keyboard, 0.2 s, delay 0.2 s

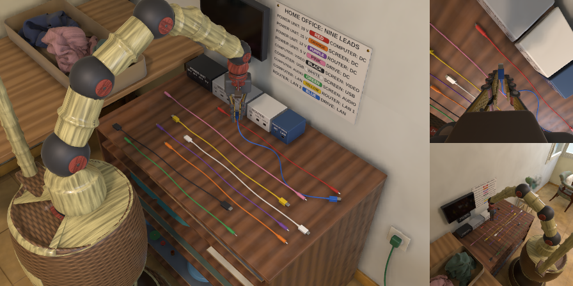R 52 1272 1400, -1 100 0, 100 1 2, 14. Base. Camera 2063, -2 71 70, 100 2 0

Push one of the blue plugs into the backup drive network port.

> d28 f1 s31 e13 x9
